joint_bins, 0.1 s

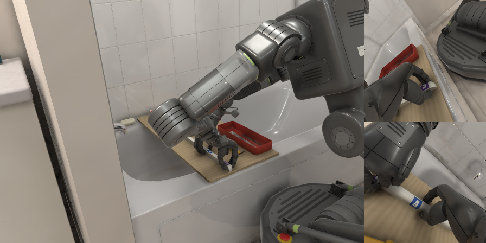R joints 79 -1 -93 65 71 -38 -20, 492 180 28, -1 0 -100, 9 100 0, 19, tips 13 30 124, 22 64 126, 7 64 126, -10 42 56, -22 41 51. L joints 46 63 -68 114 80 -41 -59, 350 191 27, 0 0 -100, 4 100 0, 19, tips 16 -28 124, 25 -61 126, 7 -62 126, -10 -43 56, -22 -41 51. Torso joints 52. Base. Camera -392 860 660, 77 -50 -41, -57 -82 -8

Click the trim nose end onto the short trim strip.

128 128 128 129 128 127 129 55 128 127 127 128 128 128 128 130 128 128 128 128 128 128 128 128 128 128 128 128 127 129 55 128 129 127 128 128 127 128 126 128 128 128 128 128 128 128 128 128 128 128
